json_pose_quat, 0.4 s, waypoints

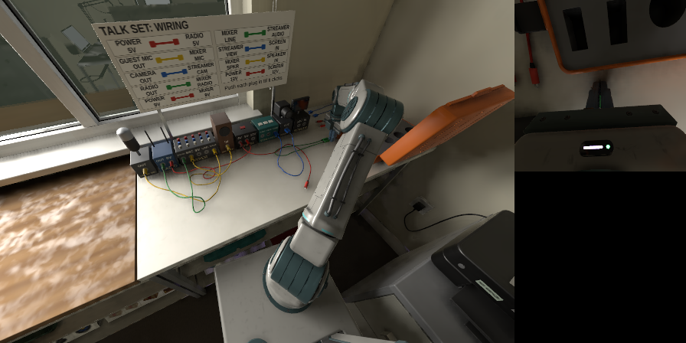R 528 -442 15, 0 -14 -99, -100 -5 0, 3. Base. Camera -2 125 548, 62 -21 -75, -32 -95 0
{"arm": {"position": [0.528, -0.442, 0.015], "rotation": [0.049, 0.721, -0.689, 0.050], "gripper": 0.003}, "base": [0.000, 0.000, 0.000]}

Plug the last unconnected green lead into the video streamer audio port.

{"arm": {"position": [0.524, -0.444, 0.016], "rotation": [0.050, 0.709, -0.701, 0.049], "gripper": 0.005}}
